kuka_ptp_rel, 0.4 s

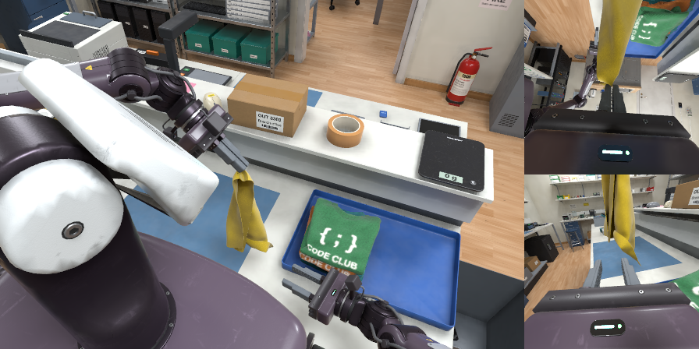R joints 48 56 -105 97 16 38 48, 401 -44 195, 17 98 -10, 98 -17 0, 35. L joints 127 64 -122 115 -37 44 -109, 454 103 461, -3 -77 -64, 100 -4 0, 2. Torso joints 942. Base. Camera -11 -156 975, 64 29 -72, 41 -91 -1

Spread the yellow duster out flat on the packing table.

R: PTP_REL {A1 -0.35, A2 -0.66, A3 0.20, A4 -0.59, A5 0.41, A6 0.66, A7 0.02}
L: PTP_REL {A1 0.01, A2 -0.88, A3 -0.11, A4 -1.21, A5 -0.35, A6 1.90, A7 -1.60}
L: GRIP(4.5)
